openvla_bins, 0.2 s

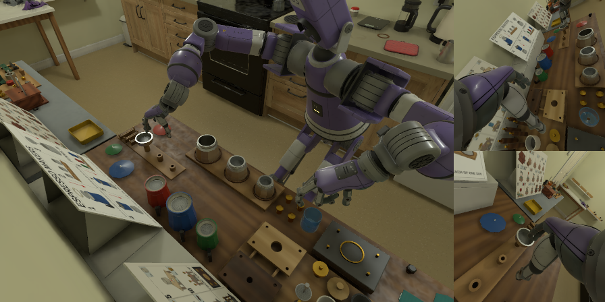R -271 -76 1076, 0 71 70, -91 -28 29, 83, tips 15 -3 124, 24 96 126, 6 96 125, -10 40 66. L 227 116 642, 0 72 70, 100 4 -4, 90, tips 15 6 125, 24 -99 126, 6 -99 126, -10 -40 66. Base. Camera 832, 0 -72 -70

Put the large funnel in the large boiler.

93 120 138 128 139 139 222 128 128 128 128 128 128 128 128 128 128 128 128 128 128 128 128 128 128 239 128 128 128 128 128 128 128 128 128 128 128 128 128 128 128
